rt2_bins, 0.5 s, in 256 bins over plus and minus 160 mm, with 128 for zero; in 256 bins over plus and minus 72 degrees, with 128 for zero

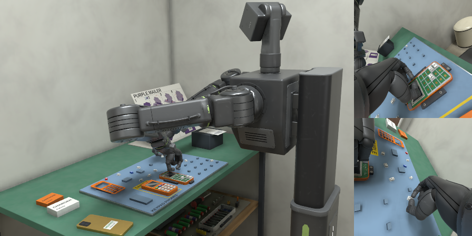R 519 -20 46, 0 0 -100, 74 67 0, 0, tips 15 30 90, 16 47 92, 5 36 59, -8 34 52, -18 33 47. L 389 73 40, -1 1 -100, 3 100 0, 4, tips 15 -27 90, 15 -51 92, 5 -36 61, -8 -33 55, -18 -33 49. Base. Camera -352 1107 545, 56 -80 -23, -82 -57 -3

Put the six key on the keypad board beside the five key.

0 117 134 128 128 128 148 255 128 128 128 128 128 128 128 128 128 128 128 128 128 128 128 232 153 123 128 128 121 249 128 126 129 128 130 127 128 128 128 128 128 128 128 128 128 128 128 128
